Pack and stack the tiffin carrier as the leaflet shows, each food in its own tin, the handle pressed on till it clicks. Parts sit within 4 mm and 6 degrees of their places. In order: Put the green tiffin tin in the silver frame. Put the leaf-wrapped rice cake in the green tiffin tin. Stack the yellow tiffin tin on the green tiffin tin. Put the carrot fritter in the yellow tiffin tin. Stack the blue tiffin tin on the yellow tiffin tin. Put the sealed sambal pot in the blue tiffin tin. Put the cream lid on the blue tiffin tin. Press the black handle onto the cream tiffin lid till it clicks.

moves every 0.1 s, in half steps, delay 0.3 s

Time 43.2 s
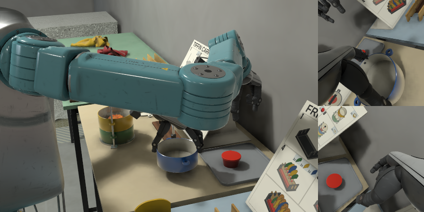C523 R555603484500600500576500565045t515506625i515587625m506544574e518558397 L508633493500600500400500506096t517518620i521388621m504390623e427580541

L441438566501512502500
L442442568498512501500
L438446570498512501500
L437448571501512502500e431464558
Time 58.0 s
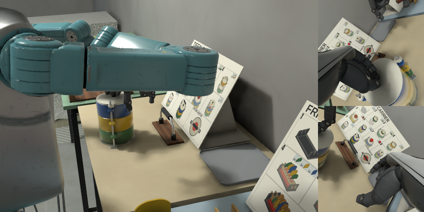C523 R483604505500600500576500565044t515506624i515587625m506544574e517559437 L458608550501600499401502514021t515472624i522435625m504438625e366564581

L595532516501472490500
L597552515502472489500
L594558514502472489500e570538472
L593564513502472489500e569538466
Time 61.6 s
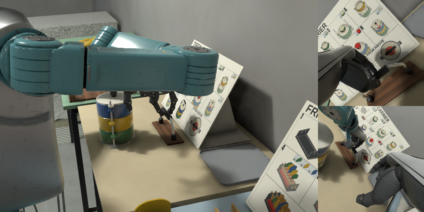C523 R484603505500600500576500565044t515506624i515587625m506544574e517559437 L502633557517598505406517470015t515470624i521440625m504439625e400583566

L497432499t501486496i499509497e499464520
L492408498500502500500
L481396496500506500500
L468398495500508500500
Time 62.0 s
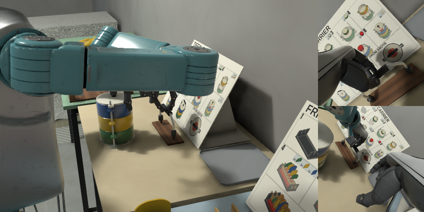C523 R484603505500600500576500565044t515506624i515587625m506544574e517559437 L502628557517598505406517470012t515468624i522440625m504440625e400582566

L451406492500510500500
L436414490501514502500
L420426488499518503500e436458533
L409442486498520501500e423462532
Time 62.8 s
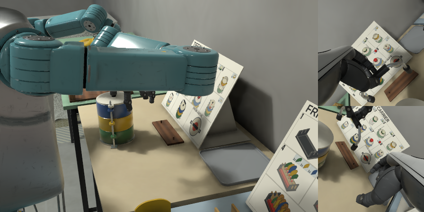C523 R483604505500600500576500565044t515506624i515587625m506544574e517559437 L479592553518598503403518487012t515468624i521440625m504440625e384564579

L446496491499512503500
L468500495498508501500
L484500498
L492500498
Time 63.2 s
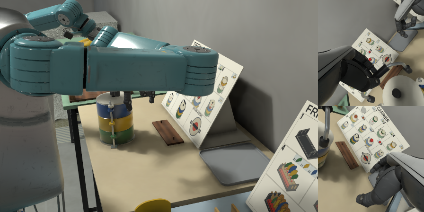C523 R483603505500600500576500565044t515506624i515587625m506544574e517559437 L461588550518598500402518501012t515468624i521440625m504440625e366560582

L497500499500502500500
hold
hold
hold
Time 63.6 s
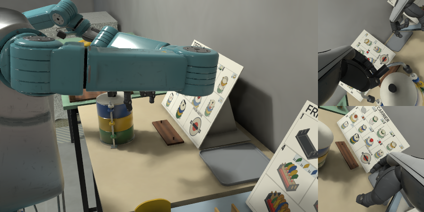C523 R484603505500600500576500565044t515506624i515587625m506544574e517559437 L458588550518598500402518503012t515468624i521440625m504440625e361560582

L500504500499502503500
L500508500499504503500
L500512500501504502500
L500516500
L502516499
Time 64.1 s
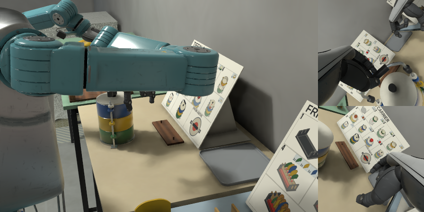C523 R484603505500600500576500565044t515506624i515587625m506544574e517559437 L458589550517599499402517504012t515468624i521440625m504440625e361560582

L502516499
L500520500
L498520501
L497512499
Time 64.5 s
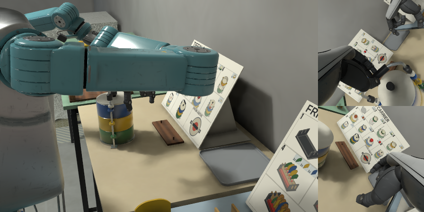C523 R484603505500600500576500565044t515506624i515587625m506544574e517559437 L458592550516599499402516506012t515468624i521440625m504440625e361561582

L500504500t500486495
hold
hold
L500508500t500482494i499512496m501507497
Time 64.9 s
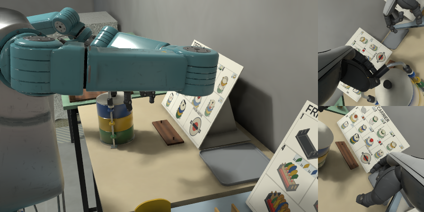C523 R484603505500600500576500565044t515506624i515587625m506544574e517559437 L458595550516599499402516506012t515468624i521440625m504440625e360562581

L500516500t502470487i499520491m501512494
L500524500t504461481i499525488m501515493
L500530500t504461480
L498530501t506461479i499525487
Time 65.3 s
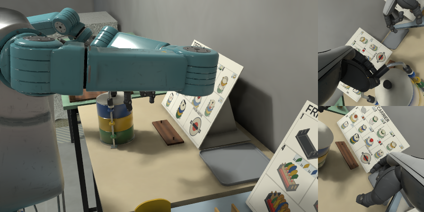C523 R484603505500600500576500565044t515506624i515587625m506544574e517559437 L458596550516599499402516506012t515468624i521440625m504440625e360563581

L498530501
hold
hold
L500520500
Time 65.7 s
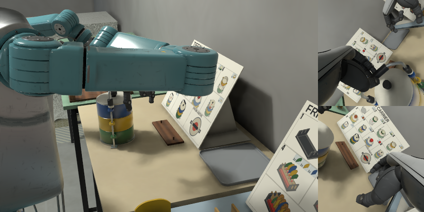C523 R483603505500600500576500565044t515506624i515587625m506544574e517559437 L458596550518598500402518506011t515467623i520441625m504441625e360563581

L500512500
L500504500
L500498500
L500496500e501490502
L500494500
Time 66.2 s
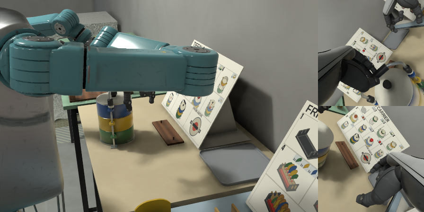C523 R483604505500600500576500565044t515506624i515587625m506544574e517559437 L458596550517598500402517506011t515466623i521441625m504441625e360563581

L500492500
hold
hold
L499496498t502479492i499513495m500507497
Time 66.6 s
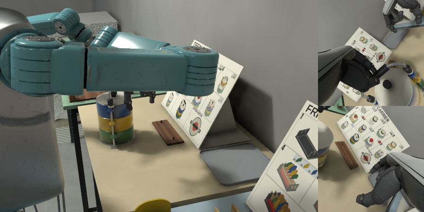C523 R484603505500600500576500565044t515506624i515587625m506544574e517559437 L458596550516599499401516506010t515466623i521441625m504441625e360562581

L499498498t500499500i500499500m500500501
Lt500501500m500499500
L498494501t500501500i500498500m500498500
L496474505t500501499i500498500m500498499
L489452512t500502500i500497500m500497500
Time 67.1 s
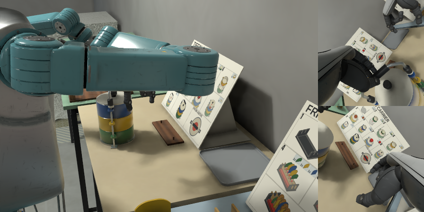C523 R484603505500600500576500565044t515506624i515587625m506544574e517559437 L458596550516599499402516506012t515467624i521440625m504440626e360562581

L470446534t500508500i500491500m500491499
L448452559t500510501i500490501m500490500
L434462578
L429472581
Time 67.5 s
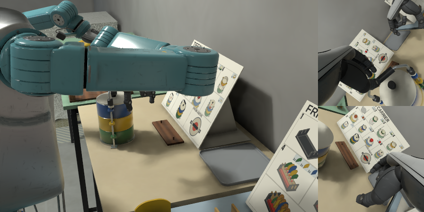C523 R484603505500600500576500565044t515506624i515587625m506544574e517559437 L456588552516599500402516506017t515470623i521437625m504437626e359559582

L440482569i500499500
L457490550
L478496529
L492500510
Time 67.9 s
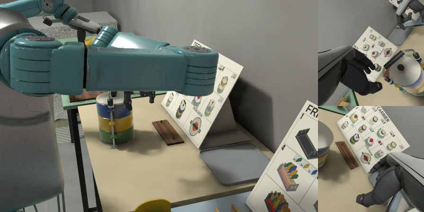C523 R484603505500600500576500565044t515506624i515587625m506544574e517559437 L442581567517599500402517506035t515479624i521428626m504428625e343553579

hold
L500500500
hold
hold
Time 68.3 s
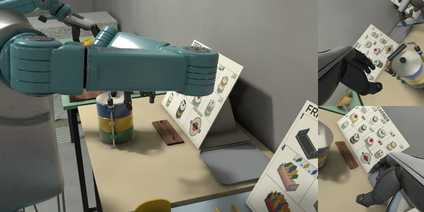C523 R484603505500600500576500565044t515506624i515587625m506544574e517559437 L438580572516599499402516506036t515479624i521428626m504428625e336551576

hold
hold
hold
hold
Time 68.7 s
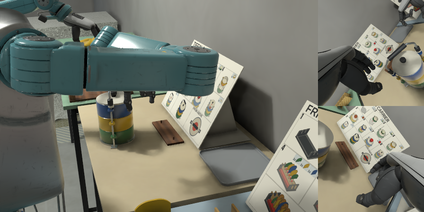C523 R484603505500600500576500565044t515506624i515587625m506544574e517559437 L438580573516599499402516506036t515479624i521428626m504428625e336551576

hold
hold
hold
hold
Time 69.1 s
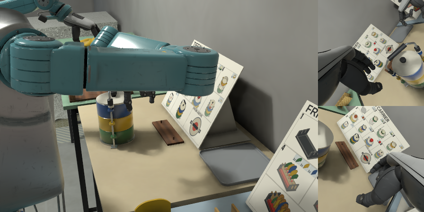C523 R484603505500600500576500565044t515506624i515587625m506544574e517559437 L438580572516599499402516506036t515479624i521428626m504428625e337551576

done
